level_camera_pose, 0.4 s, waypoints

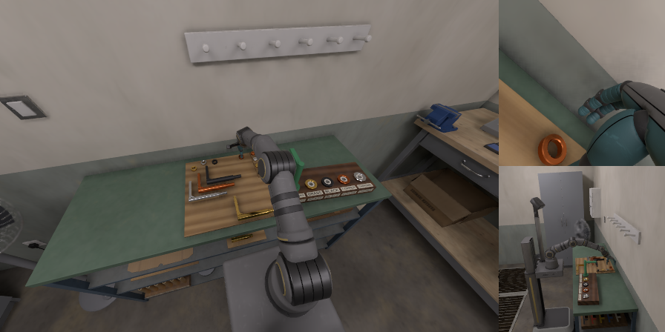R -47 632 694, 0 100 0, -15 0 99, 67, tips 13 -1 105, 18 79 105, 3 79 105. Base. Camera 688, 0 73 68, 100 0 0
R488658424500600500485500599067t500500500i500500500m500500500 B500500500

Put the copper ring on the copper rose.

R488663424500600500485500599058t500504500i500495500m500495500
